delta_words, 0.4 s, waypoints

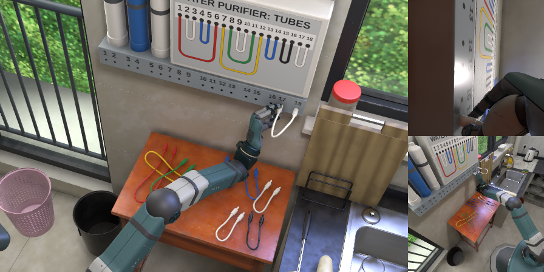R 289 1221 1104, 83 -29 49, -37 -92 9, 1, tips 14 36 124, 16 59 125, 7 45 63. Base. Camera 1649, 3 78 63, 100 -4 0

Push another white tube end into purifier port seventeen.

R down 4 near 2 tipleft 1 open 5t500496500i500504500m500500500 B500500500
